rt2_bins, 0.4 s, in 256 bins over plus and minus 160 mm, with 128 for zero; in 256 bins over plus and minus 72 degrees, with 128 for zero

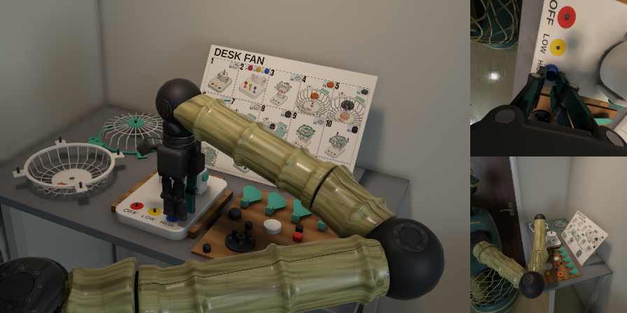R 514 -264 881, -1 1 -100, 98 -20 -1, 19. Camera -397 -620 1543, 84 22 -49, 28 -96 4

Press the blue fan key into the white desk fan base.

0 128 128 117 128 128 128 234
